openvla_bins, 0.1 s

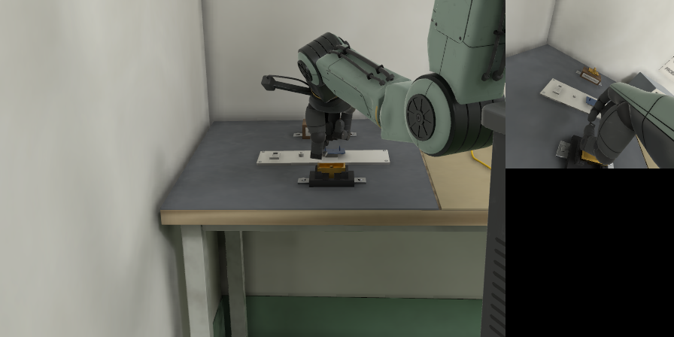R 132 -27 1398, -2 90 44, 31 -41 86, 2, tips 22 40 129, 25 69 131, 8 53 78, -14 50 70. Camera 1300, -5 -94 -33

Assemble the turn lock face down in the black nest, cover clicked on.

130 130 124 122 119 121 0 128 128 128 128 128 128 128 128 128 128 128 128
